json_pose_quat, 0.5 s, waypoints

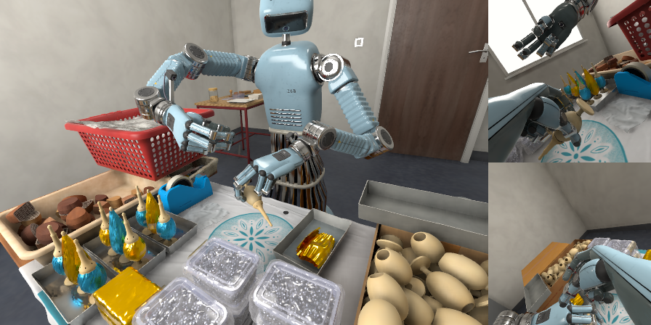R 660 96 296, -73 61 -30, 67 72 -18, 33, tips 16 64 127, 25 113 127, 7 114 128, -9 63 71, -21 61 63. L 610 126 114, 10 -28 -96, -89 40 -21, 39, tips 16 -62 128, 26 -116 128, 7 -119 128, -10 -64 57, -22 -63 50. Camera 1068 437 444, -75 -54 -39, -56 83 -7
{"right": {"position": [0.660, 0.096, 0.296], "rotation": [0.571, -0.346, -0.729, -0.149], "gripper": 0.033, "thumb": [0.016, 0.064, 0.127], "index": [0.025, 0.113, 0.127], "middle": [0.007, 0.114, 0.128], "ring": [-0.009, 0.063, 0.071], "little": [-0.021, 0.061, 0.063]}, "left": {"position": [0.610, 0.126, 0.114], "rotation": [0.033, 0.528, -0.836, 0.146], "gripper": 0.039, "thumb": [0.016, -0.062, 0.128], "index": [0.026, -0.116, 0.128], "middle": [0.007, -0.119, 0.128], "ring": [-0.010, -0.064, 0.057], "little": [-0.022, -0.063, 0.050]}}

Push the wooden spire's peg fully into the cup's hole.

{"right": {"gripper": 0.032, "middle": [0.007, 0.114, 0.127], "little": [-0.020, 0.061, 0.062]}, "left": {"position": [0.611, 0.112, 0.066], "rotation": [-0.081, 0.472, -0.877, 0.034], "gripper": 0.024, "thumb": [0.017, -0.076, 0.126], "index": [0.025, -0.104, 0.126], "middle": [0.007, -0.106, 0.125], "ring": [-0.010, -0.065, 0.057]}}
